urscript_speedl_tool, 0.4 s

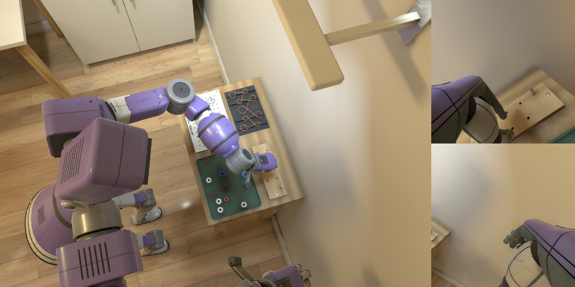R 157 896 -39, 0 100 0, 96 0 27, 96, tips 15 -12 123, 21 106 124, 4 106 125, -13 107 122. L 183 1229 318, 0 100 1, -96 0 -28, 9, tips 15 -29 124, 15 -64 125, 6 -43 74, -10 -40 66. Base. Camera 1298, 0 94 33, 100 0 0

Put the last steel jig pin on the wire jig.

speedl(in_tool([0.000, 0.000, 0.000, 0.00, 0.00, 0.00]), a=5) # right
rq_move(0) # right
set_thumb([0.000, 0.000, 0.000]) # right
set_index([0.000, 0.000, 0.000]) # right
set_middle([0.000, 0.000, 0.000]) # right
set_ring([0.000, 0.000, 0.000]) # right
speedl(in_tool([0.152, -0.116, 0.020, -0.01, 0.00, 0.00]), a=5) # left
rq_move(230) # left
set_thumb([0.000, 0.000, 0.000]) # left
set_index([0.000, 0.000, 0.000]) # left
set_middle([0.000, 0.000, 0.000]) # left
set_ring([0.000, 0.000, 0.000]) # left
set_base([0.000, 0.000, 0.000])
